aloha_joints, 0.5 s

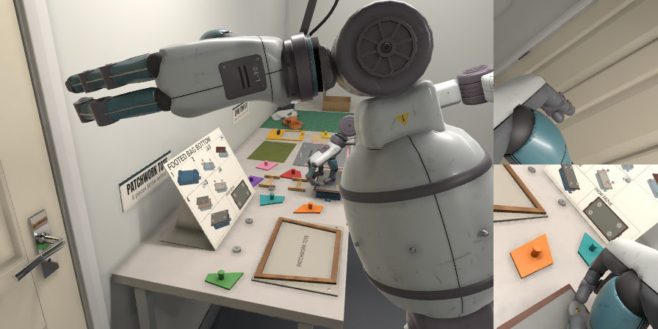R joints 92 77 -91 85 108 -36 -34, 688 -573 48, -1 -1 -100, 88 48 -1, 8, tips 24 38 133, 27 76 135, 9 56 79. L joints 69 24 2 114 11 -81 107, 838 366 588, 89 -45 -9, -43 -88 19, 119, tips 21 14 152, 30 -130 154, 6 -130 154. Torso joints 483. Base. Camera 608 736 636, 26 -89 -36, -96 -28 -1
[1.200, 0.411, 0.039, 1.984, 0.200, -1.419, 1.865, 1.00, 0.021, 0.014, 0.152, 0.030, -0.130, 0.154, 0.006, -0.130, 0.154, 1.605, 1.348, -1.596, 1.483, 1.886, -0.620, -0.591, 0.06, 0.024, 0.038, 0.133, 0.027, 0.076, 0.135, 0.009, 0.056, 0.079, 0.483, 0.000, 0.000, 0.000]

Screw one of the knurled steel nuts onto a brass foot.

[1.200, 0.410, 0.038, 1.984, 0.198, -1.419, 1.865, 1.00, 0.021, 0.013, 0.152, 0.030, -0.130, 0.154, 0.006, -0.130, 0.154, 1.645, 1.386, -1.667, 1.641, 1.197, -0.562, 0.439, 0.00, 0.025, 0.045, 0.130, 0.028, 0.069, 0.132, 0.009, 0.056, 0.079, 0.483, 0.000, 0.000, 0.000]
